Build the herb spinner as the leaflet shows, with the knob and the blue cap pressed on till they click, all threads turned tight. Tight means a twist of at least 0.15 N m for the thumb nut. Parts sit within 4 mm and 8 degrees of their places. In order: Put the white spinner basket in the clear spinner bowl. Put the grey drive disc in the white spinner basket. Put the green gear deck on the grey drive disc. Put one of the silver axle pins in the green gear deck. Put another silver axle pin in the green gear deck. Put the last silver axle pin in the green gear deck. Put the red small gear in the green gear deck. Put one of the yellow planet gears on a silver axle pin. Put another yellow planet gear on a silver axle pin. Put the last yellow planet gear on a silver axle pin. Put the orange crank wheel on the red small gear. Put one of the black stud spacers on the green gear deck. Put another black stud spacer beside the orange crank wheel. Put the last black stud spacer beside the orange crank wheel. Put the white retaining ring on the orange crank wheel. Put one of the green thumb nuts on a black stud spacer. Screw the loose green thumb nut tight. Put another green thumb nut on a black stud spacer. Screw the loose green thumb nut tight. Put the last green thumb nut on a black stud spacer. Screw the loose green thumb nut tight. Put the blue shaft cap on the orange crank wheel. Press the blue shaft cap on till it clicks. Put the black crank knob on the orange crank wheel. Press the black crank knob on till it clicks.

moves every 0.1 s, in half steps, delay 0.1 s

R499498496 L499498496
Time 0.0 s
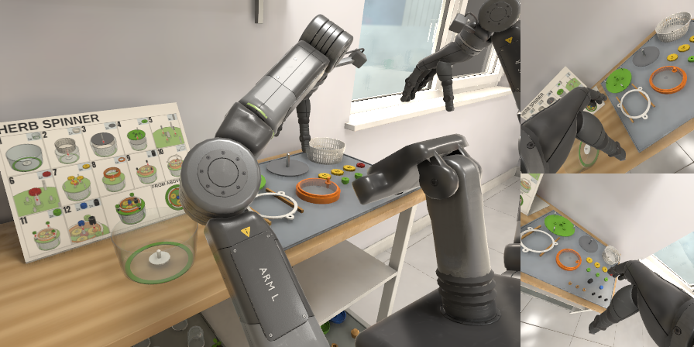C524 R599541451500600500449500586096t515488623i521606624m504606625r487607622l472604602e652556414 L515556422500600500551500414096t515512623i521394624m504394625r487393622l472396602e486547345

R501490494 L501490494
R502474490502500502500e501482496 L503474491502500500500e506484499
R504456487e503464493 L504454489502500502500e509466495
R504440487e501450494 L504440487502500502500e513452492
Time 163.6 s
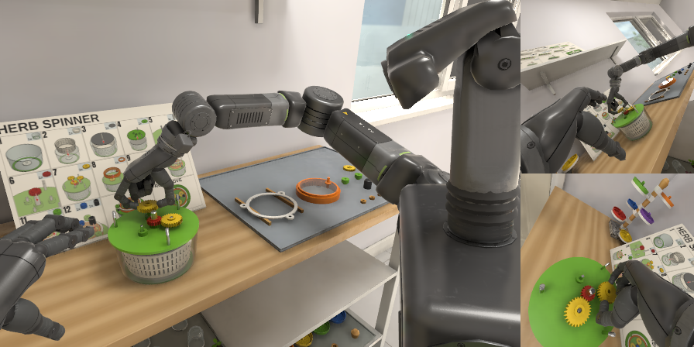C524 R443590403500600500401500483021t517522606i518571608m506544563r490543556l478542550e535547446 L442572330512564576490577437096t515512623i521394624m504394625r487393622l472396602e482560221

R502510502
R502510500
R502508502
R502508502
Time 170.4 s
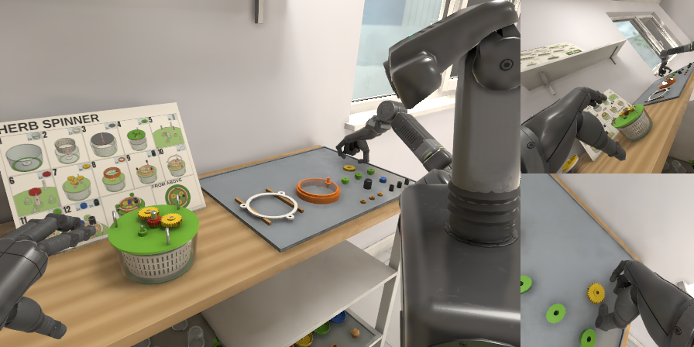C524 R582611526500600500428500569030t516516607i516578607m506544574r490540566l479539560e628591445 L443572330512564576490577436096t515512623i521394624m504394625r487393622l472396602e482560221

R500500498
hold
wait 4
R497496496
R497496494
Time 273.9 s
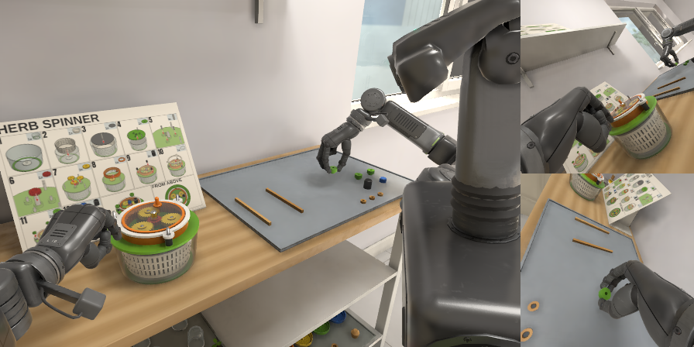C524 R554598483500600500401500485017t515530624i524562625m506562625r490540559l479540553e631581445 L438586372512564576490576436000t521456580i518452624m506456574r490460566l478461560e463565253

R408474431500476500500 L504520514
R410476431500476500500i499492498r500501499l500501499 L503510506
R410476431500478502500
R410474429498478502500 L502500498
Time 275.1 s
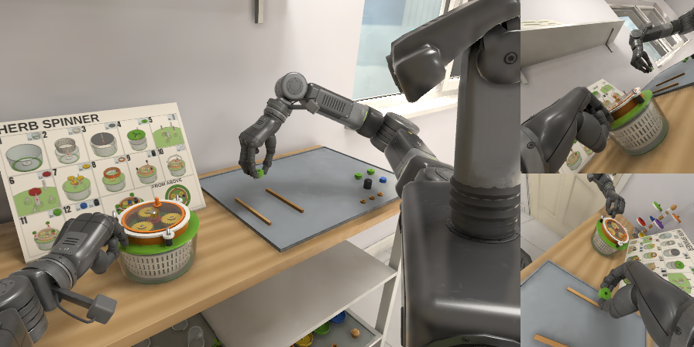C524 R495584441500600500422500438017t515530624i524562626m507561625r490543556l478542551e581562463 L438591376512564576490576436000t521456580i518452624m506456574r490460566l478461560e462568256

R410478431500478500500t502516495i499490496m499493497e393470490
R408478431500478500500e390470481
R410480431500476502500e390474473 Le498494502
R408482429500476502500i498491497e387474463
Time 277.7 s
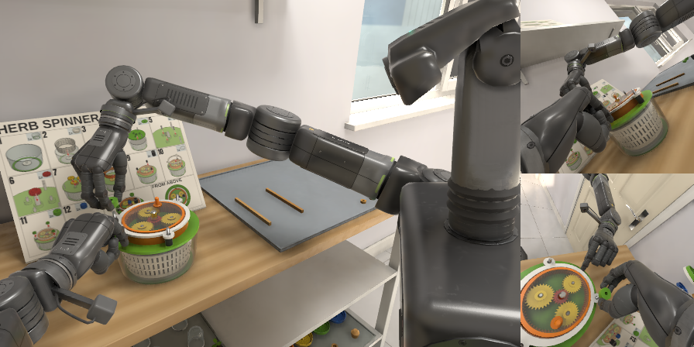C524 R429580393500600500467500405016t515530624i524561625m506561625r490543556l478542551e508551417 L439592376512564576490577437000t521456580i518452624m506456574r490460566l478461560e462567256

hold
L502500500
L504506499
L504512499
L502514500
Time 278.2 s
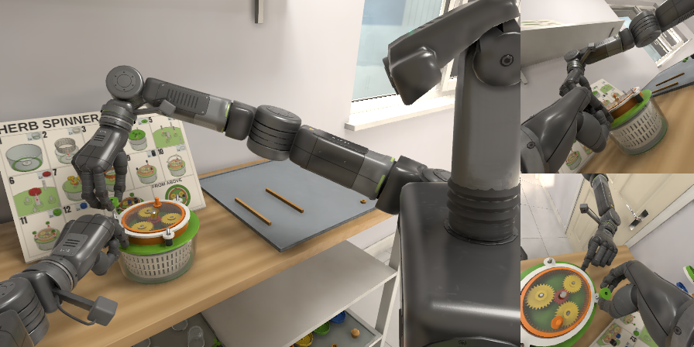C524 R429580393500600500467500405016t515530624i524561625m506561625r490543556l478542551e508551417 L439593375512564576490577437000t521456580i518452624m506456574r490460566l478461560e462568256

L502512500
R504498499 L502510502i499496502
Li500503500
Rt501516495i498490497m500494497
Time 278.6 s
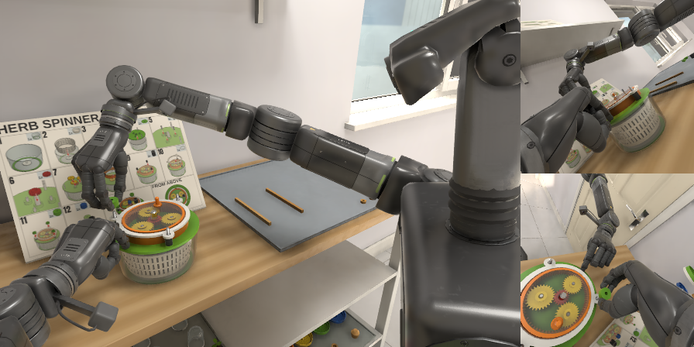C524 R429580393500600500467500405016t515530624i524561625m506561625r490543556l478542551e508551417 L439594375512564576490577437000t521456580i517447626m506456574r490460566l478461560e462569256

Li501506498
Li501506498
hold
hold
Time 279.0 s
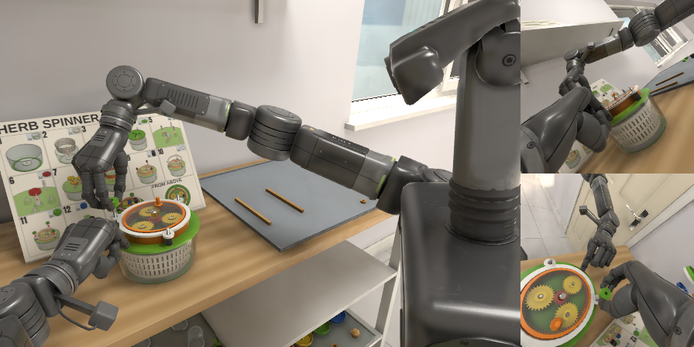C524 R429580393500600500467500405016t514530624i524561625m506561625r490543556l478542551e508551417 L439594375512564576490577437000t521456580i517450625m506456574r490460566l478461560e462569256

hold
R503502504
R501504508
R502508510 L502508502
R503508506 L502506502i500505498
R503510504
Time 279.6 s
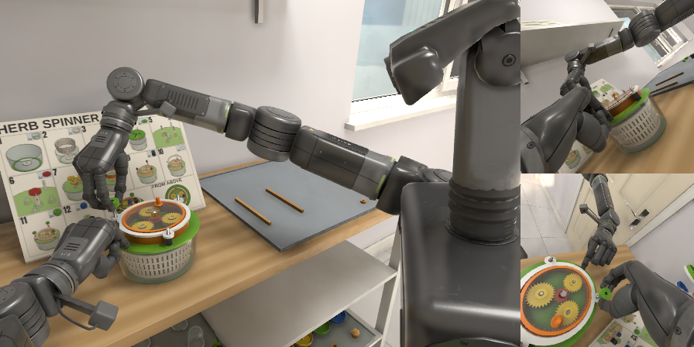C524 R429581394500600500467500405016t514530624i524561625m506561625r490543556l478542551e507552417 L439594375512564576490577437000t521456580i517450625m506456574r490460566l478461560e461569256

R502510502
R502510500
R502498500
hold
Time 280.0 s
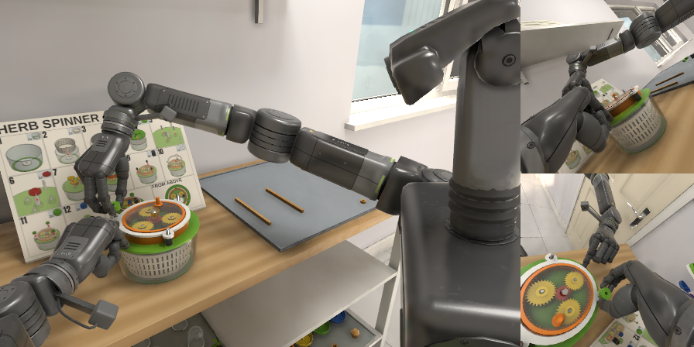C524 R429583394500600500467500405016t514530624i524561625m506561625r490543556l478542551e508553418 L439593376512564576490577437000t521456580i517452625m506456574r490460566l478461560e461569256

Ri497489496
hold
hold
hold
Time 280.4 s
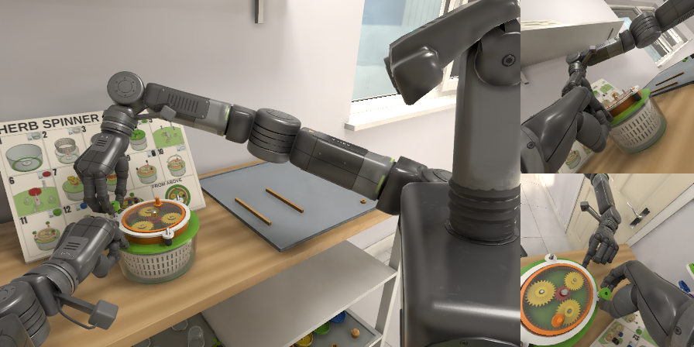C524 R428583394500600500467500405016t514530624i523562625m506561625r490543556l478542551e508553418 L439593376512564576490577437000t521456580i517452625m506456574r490460566l478461560e461569256

R504494501
R504490501
hold
Li500503499
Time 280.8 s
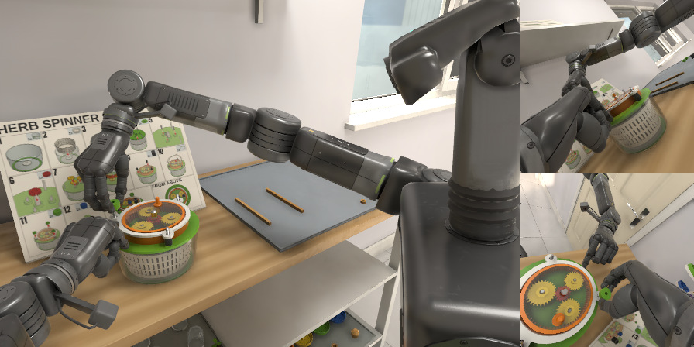C524 R429581395500600500467500405016t514530624i523561625m506561625r490543556l478542551e508552418 L439593376512564576490577437000t521456580i517452625m506456574r490460566l478461560e461569256

hold
R502498500
Li500504498
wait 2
R502500500 Li501505498
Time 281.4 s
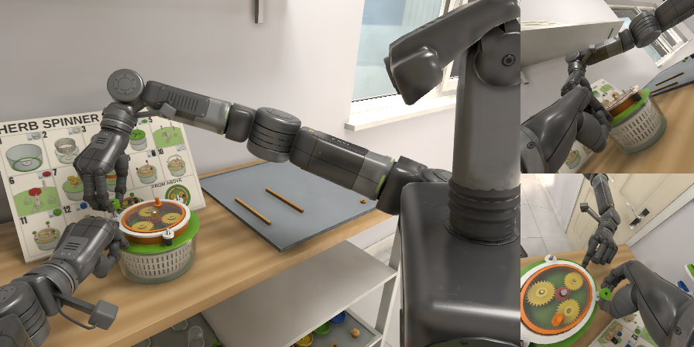C524 R429581394500600500467500405016t514530624i523561625m506561625r490543556l478542551e507552417 L439593375512564576490577437000t521456580i517452625m506456574r490460566l478461560e462569256

R502504498
R502506498
R504506499
L502508500i500504498
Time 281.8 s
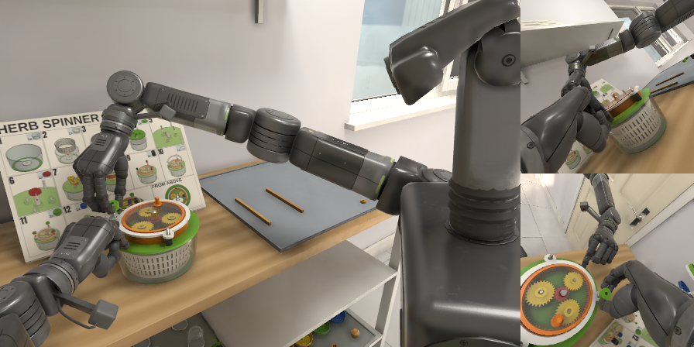C524 R428582394500600500467500405016t514530624i523561625m506561624r490543556l478542551e507553417 L439593376512564576490577437000t521456580i517453624m506456574r490460566l478461560e462569256

R502498500
Li500503498
hold
Li500502499
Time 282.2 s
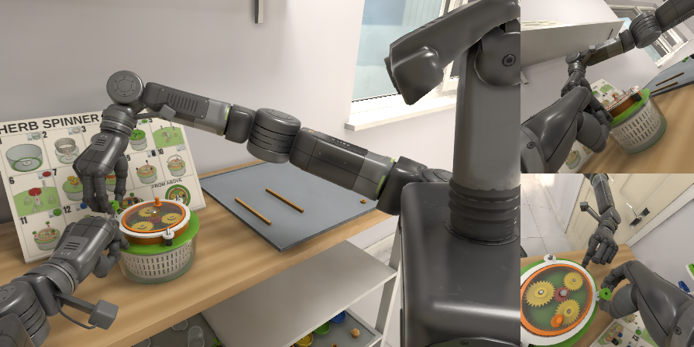C524 R428582394500600500467500405016t514530624i523561625m506561624r490543556l478542551e507553417 L439593375512564576490577437000t521456580i517453624m506456574r490460566l478461560e462569256

R504500501
Rm500495498 Li500501499
Li500501499
R502496502 Li500500499
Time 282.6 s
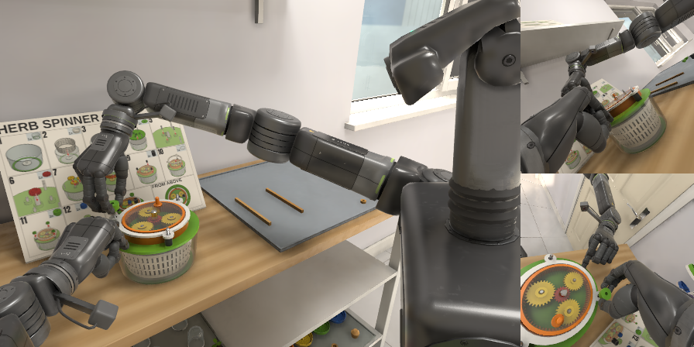C524 R428582394500600500467500405016t514530624i523561625m506561624r490543556l478542551e507553418 L439593375512564576490577437000t521456580i517452624m506456574r490460566l478461560e462569256

R502492502 Li500499500
R504492499
R506494499 L502506502i500499500
R506498501
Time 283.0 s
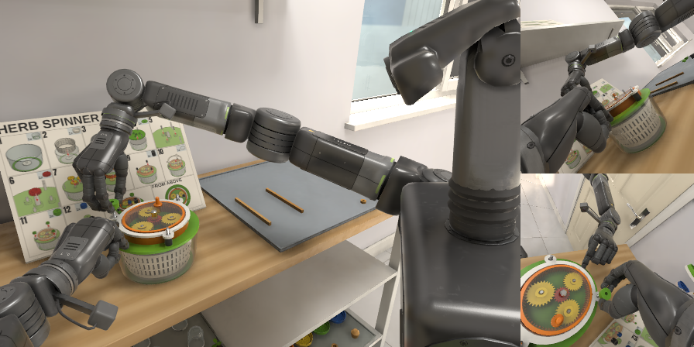C524 R429581394500600500467500405016t514530624i523561625m506561624r490543556l478542551e507552417 L439593375512564576490577437000t521456580i517451625m506456574r490460566l478461560e462569256

Li499499500
R504498501 L502508502i499498500
hold
L502506502i499498500
hold
R502502500 L502506502
Li499498500
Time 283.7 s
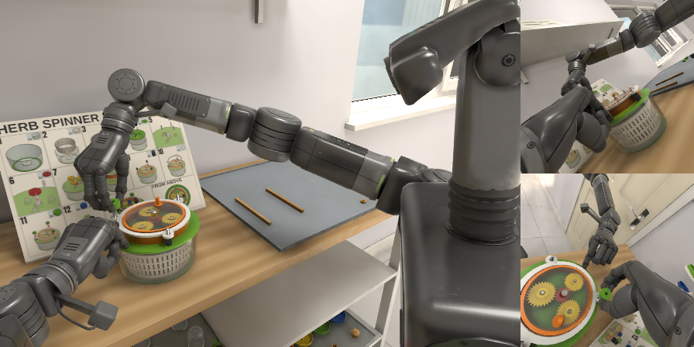C524 R429581394500600500467500405016t514530624i523561625m506561624r490543556l478542551e508552418 L439594375512564576490577437000t521456580i517450625m506456574r490460566l478461560e462569256

R504504499
R504504499
R504504499 L502508502
R504504499
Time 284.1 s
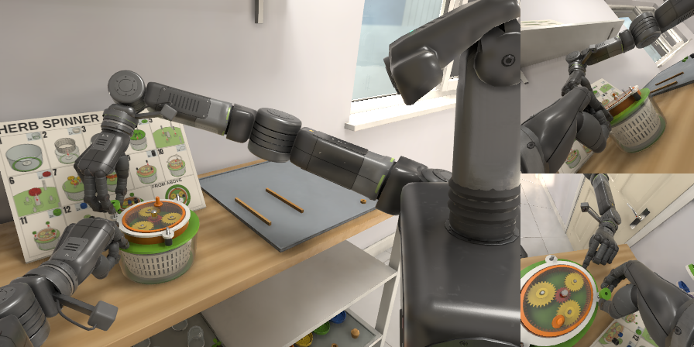C524 R429582394500600500467500405016t514530624i523561625m506561624r490543556l478542551e508553419 L439594375512564576490577437000t521456580i517449625m506456574r490460566l478461560e462569256

hold
R502504502
hold
hold
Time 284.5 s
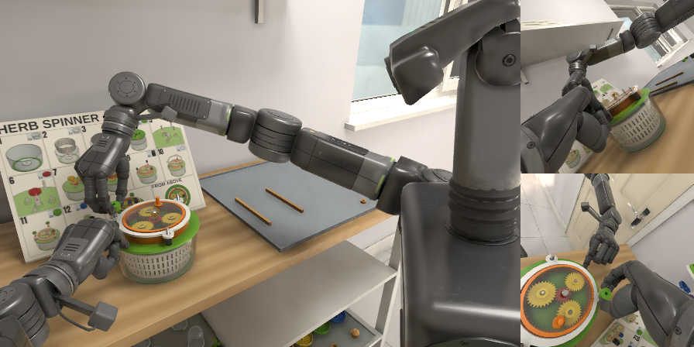C524 R429583394499600500467500405016t514530624i523561625m506561624r490543556l478542551e508553419 L439594375512564576490577437000t521456580i517449625m506456574r490460566l478461560e462569256

hold
hold
R504502499
R502506500
R502510502
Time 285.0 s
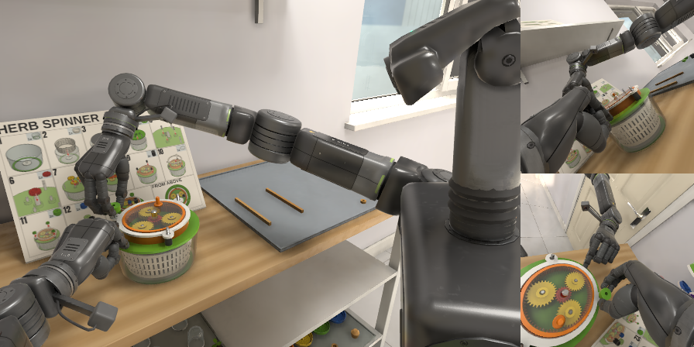C524 R429583394500600500467500405016t514530624i523561625m506561624r490543556l478542551e508554419 L439594375512564576490577437000t521456580i517449625m506456574r490460566l478461560e462569256

R502508500 Li500500499
R504504499
R504498501
hold
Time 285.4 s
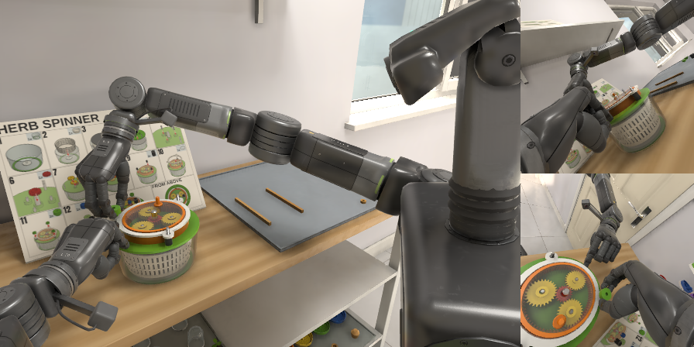C524 R429585394499600500467500405016t513530624i523561625m506561624r490543556l478542551e508555420 L439594375512564576489577437000t521456580i517449625m506456574r490460566l478461560e462569256

R502498500
hold
hold
L502506502
R504498499500504500500t504520494i499488496m500494498
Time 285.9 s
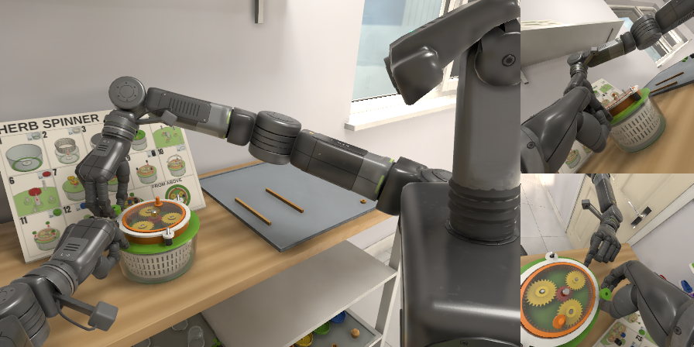C524 R429585394500600500467500405017t513530624i523561625m506561624r490543556l478542551e508555420 L439594375512564576490577437000t521456580i517449625m506456574r490460566l478461560e462569256

R504498499500522500500t505529489i498484494m500489496
R504498499500546500500t505530488i498483493
R504498501500574500500i497483493m499488495e550482571
R504498501500594500500t507530488
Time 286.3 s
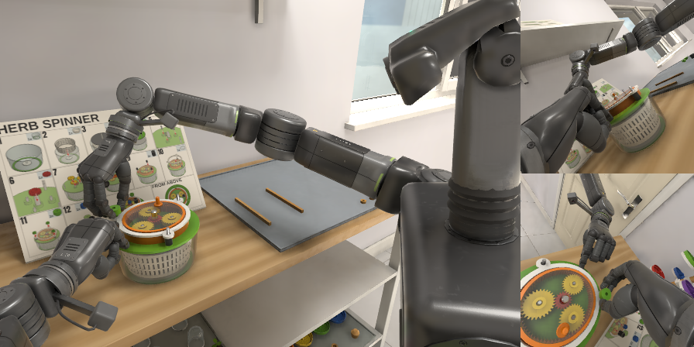C524 R429585394500600500442500419015t512530624i524560625m506561625r490543556l478542551e514554429 L439594375512564576490577437000t521456580i517449625m506456574r490460566l478461560e462569256

R504498499500602500500
R502498500498600500500e538442520
R502498500498598500500
R502498500500598500500
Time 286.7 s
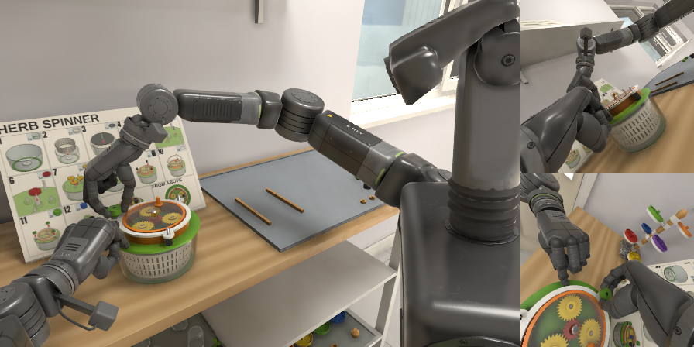C524 R429585394501600500406500466015t513531624i523560625m505561625r490543556l478542551e522546435 L439594375512564576490577437000t521456580i517449625m506456574r490460566l478461560e462569256

R502498498502600500500e497434452
R502498498502608500500
R502498498502616500500
R502498500502620500500e456468398
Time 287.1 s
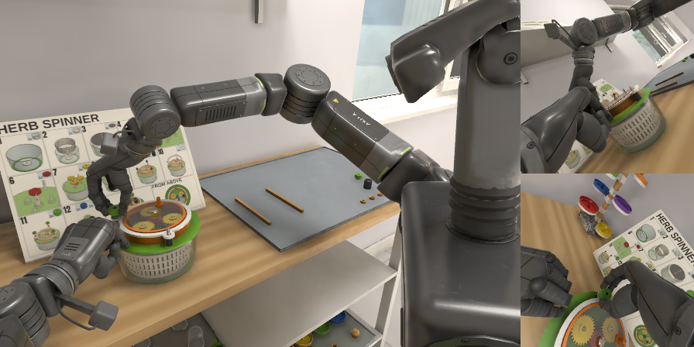C524 R429585394501600499407501536015t514531624i523560625m505561625r490543556l478542551e522533427 L439594375512564576489577437000t521456580i517450625m506456574r490460566l478461560e462569256

R502498500502620500500
R502498500502620500500
R502498498502616500500e437550392
R502498498500602500500e439572406
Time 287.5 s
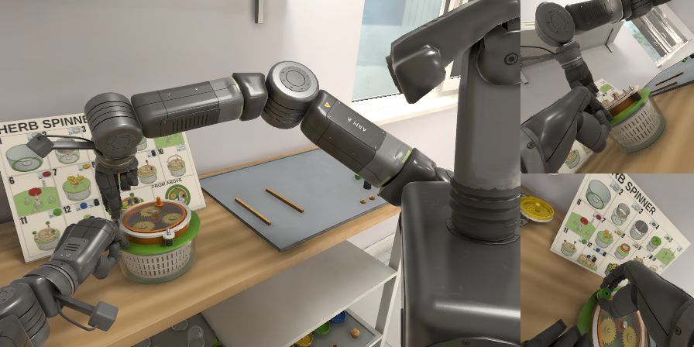C524 R429585394500600500472500596015t514531624i523560625m505561625r490543556l478542551e509533402 L439594375512564576489577437000t521456580i517449625m506456574r490460566l478461560e462569256

R504498497500586500500e445582409 Le499502504
R506498499500560500500
R508498499500530498500
R506498499500510498500
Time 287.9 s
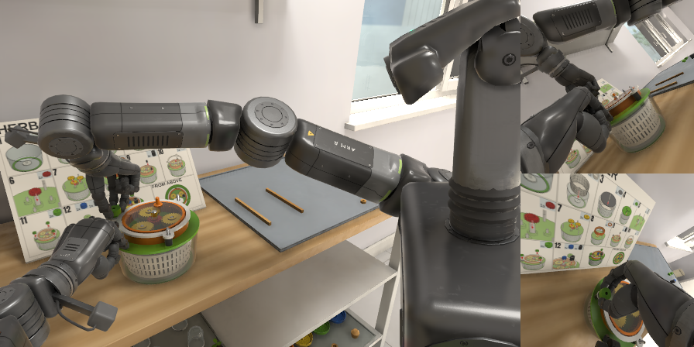C524 R428585394499600500513500599015t515531624i523561625m505561625r490543556l478542551e502544391 L439594375512564576490577437000t521456580i517450625m506456574r490460566l478461560e462569256

Ri497481493
hold
Rt502525491i497484494m500490496
R504498501500498500500t501510497i498493497m500496498
R504500501500496500500t500499500i499500500m500501500e500506510 Li499498500
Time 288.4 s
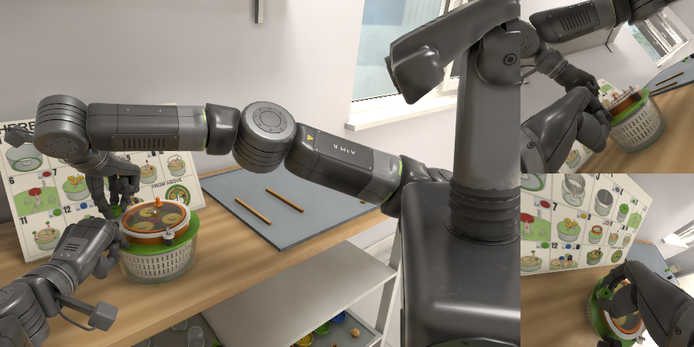C524 R429585394500600500515500599015t516531624i524561625m505561625r490543556l478542551e502545388 L439594375512564576489577437000t521456580i517450625m506456574r490460566l478461560e462569256

R504500501500480500500t500499500i500501500e502502538
R504500501498460500500t500499500i500501500m500502500
R502498502498434500500t499498500i500501500m500502500
R502498502500412500500t499496500i500503500m500505500
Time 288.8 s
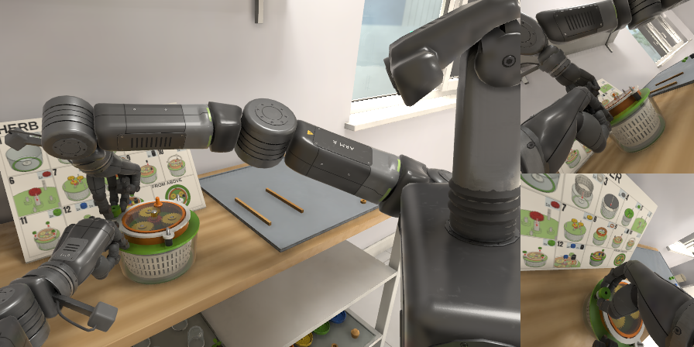C524 R429585394500600500496500600020t516529624i524564626m505563625r490543556l478542551e504543401 L439594375512564576490577437000t521456580i517449625m506456574r490460566l478461560e462569256

R502498502500398500500t499494500i500506499m500507500r500499502l500499501
R504496501498394500500t499496500m501506500r500498506l501498505 L503508504
R504498501498392500500i500503500m501503500r500498505l500498504
R504498501498392500500r500497504l501498504
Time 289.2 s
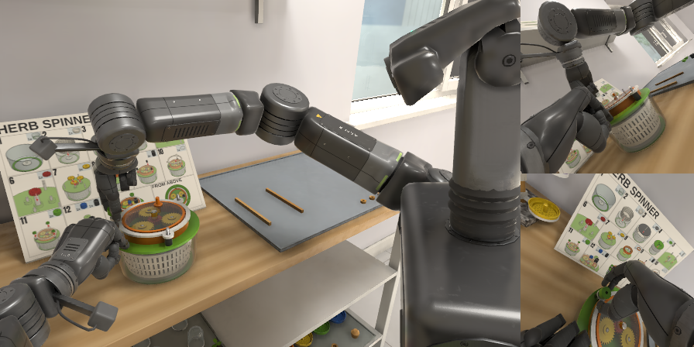C524 R429585394500600500432500574031t515524624i524570625m506570625r490541560l478540554e514542422 L439594375512564576490577437000t521456580i517449625m506456574r490460566l478461560e461569256

R502500502500394500500r500498503l501499503
R502498502500394500500r500499503
R502500500498396500500l500500502e521544545
R500498502498396500500
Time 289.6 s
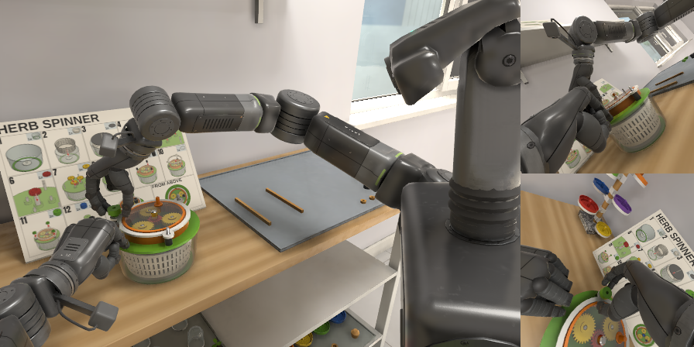C524 R429585394501600501402501518032t515523624i524570625m506570625r490539563l479539557e519547432 L439594375512564576490577437000t521456580i517449625m506456574r490460566l478461560e462569256

R500498502498398500500r500501501l500500501 Li500500499
R500500502498398500500r500501501l500500501
R500500502500398502500r500501501
R502500500500396502500
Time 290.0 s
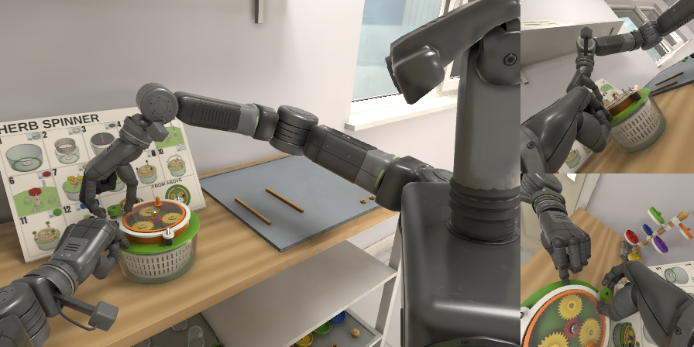C524 R429585394501600500419501442032t515523624i524570625m506570625r490540565l479539559e516558433 L439594375512564576490577437000t521456580i517449625m506456574r490460566l478461560e462569256

R502500500500404502500
R502500500500420500500e449482407
R502498500500446500500
hold
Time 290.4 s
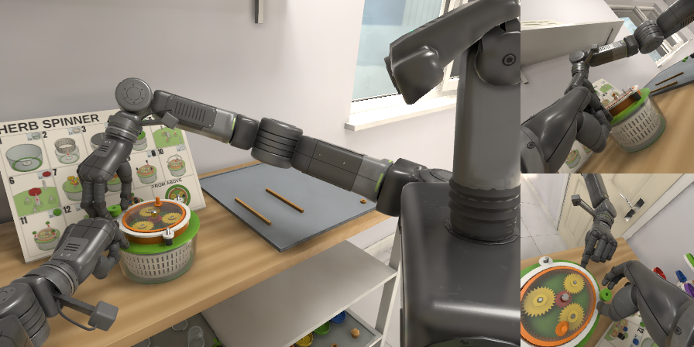C524 R429585394500600500462500407032t515523624i524570625m506570625r490540566l478539559e508558421 L439594375512564576490577437000t521456580i517449625m506456574r490460566l478461560e462569256

hold
hold
R505500503500500500500
hold
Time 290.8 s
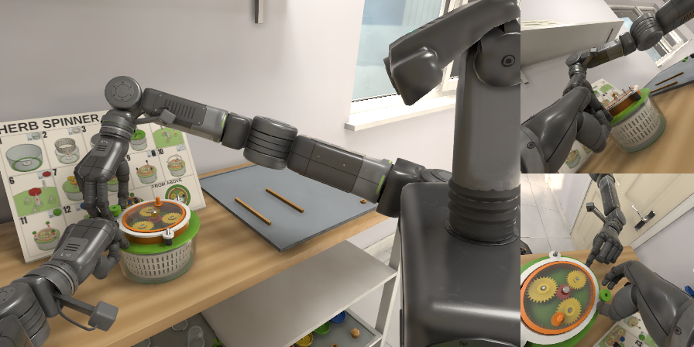C524 R429585394500600500473500404032t515523624i524570625m506570625r490540566l478539559e506556416 L439594375512564576490577437000t521456580i517449625m506456574r490460566l478461560e461569256

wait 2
Li500501499
hold
R502498502
hold
R502498500
hold
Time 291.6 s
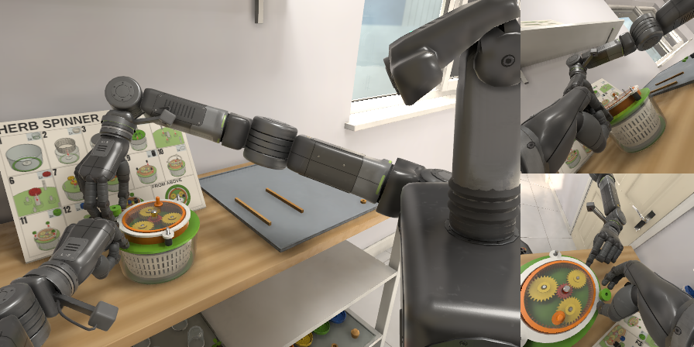C524 R429585394500600500473500404032t515523624i524570625m506570625r490540566l478539559e506556415 L439594375512564576490577437000t521456580i517449625m506456574r490460566l478461560e461569256

Li500501499
hold
R502498502t500505500i500495500m500495500 Li500501499
Li500501499
R500498502500502502500i500495500m500495500 Li500501499
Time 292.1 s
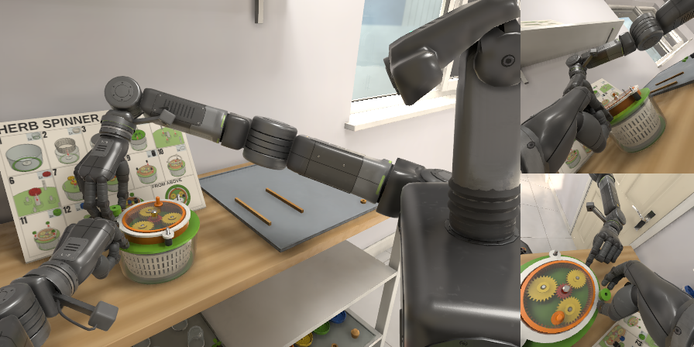C524 R429585394500600500473500404025t515527624i524566626m506566625r490540566l478539559e505556415 L439594375512564576490577437000t521456580i517449625m506456574r490460566l478461560e461569256

R502500502500504502500t500501500i500495500m500495500 Li500501499
R502500502500508500500t500499500i500495500m500495500 Li500501499
R502500502500512500500i500494500m500495500 Li500501499
R502498502500522500500i500499500m500495500 Li500501499
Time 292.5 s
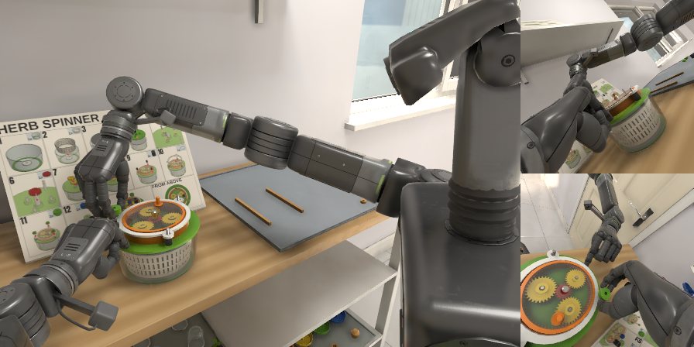C524 R428585394500600500469500405020t515526624i524562626m506561625r490540566l478539559e506556417 L439594375512564576490577437000t521456580i517449625m506456574r490460566l478461560e461569256

R502498502500540500500m500495500 Li500501499
R505498503500564500500t500506499i499495499m500498499e544502574 Li500501499
R504498501500584500500t502518495i498489497m499493496r500500498l500501498 Li500501499
R504498501500598500500t503529490i497485494m499487493r500500497l501501497 Li500501499
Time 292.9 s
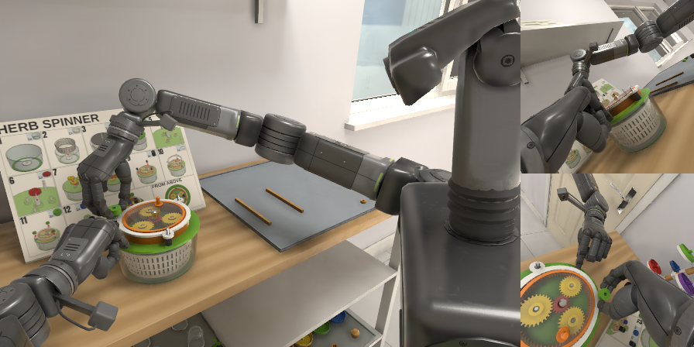C524 R428585394500600501440501420018t514527624i524560626m506560626r490540565l478539559e512558427 L439594375512564576490577437000t521456580i517449625m506456574r490460566l478461560e461569256

R504498499498602500500t505530489i497483493m499485492e543466540 Li500501499
R504498499498600502500t505530489i497483493m499485492r500500497l501501498 Li500501499
R504498499500602502500r500500497l500500498 Li500501499
R504498497500602500500t506529489l500500498e498446474
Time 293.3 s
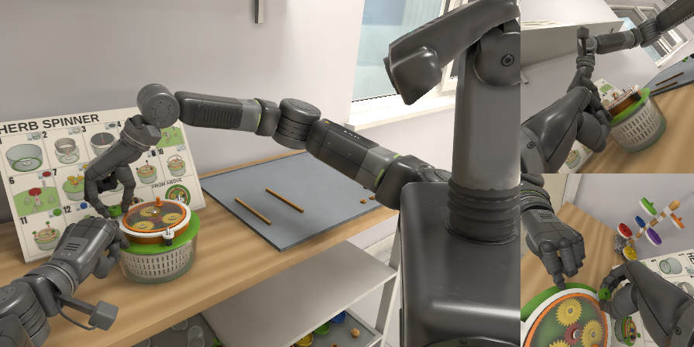C524 R428585395500600500401500485015t513529624i524560626m505559625r491540561l479540555e521549436 L439594375512564576490577437000t521456580i517450625m506456574r490460566l478461560e461569256

R502498498500608500500i497482493r500500497l500500498
R502498498500614500500
R502498498502618500500r499501497l500501498e454466412
R500498498502620500500 Li500500499
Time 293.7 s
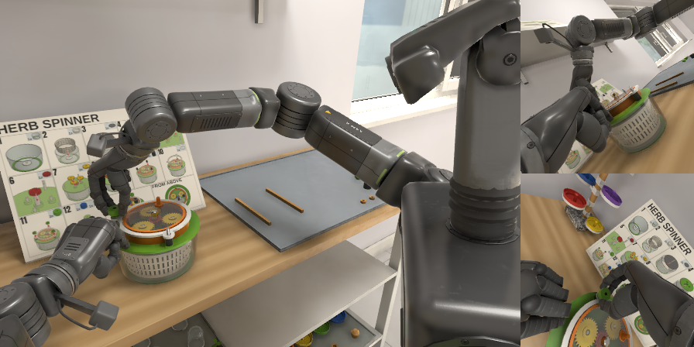C524 R429585395500600499413501550015t513529624i524559626m505559625r491540559l479540553e518542429 L439594375512564576489577437000t521456580i517450625m506456574r490460566l478461560e462569256

R500496498502618500500
R502496498502618500500t507530488m501486493r500501499l500501499e442510373
R502496498502608500500e446532375 Le498506502
R502496498502590500500 L502508502i500499500
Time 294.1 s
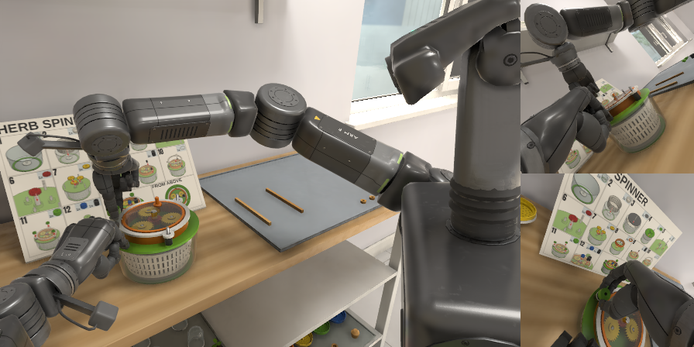C524 R428585395500600500476500597015t513529624i524559626m506558625r490541557l478541552e508540408 L439594375512564576490577437000t521456580i517450625m506456574r490460566l478461560e462569256

R502498500500566500500r500502499l500500499
R504498499500536500500
R504498501500514500500 Li500500499
L503506504
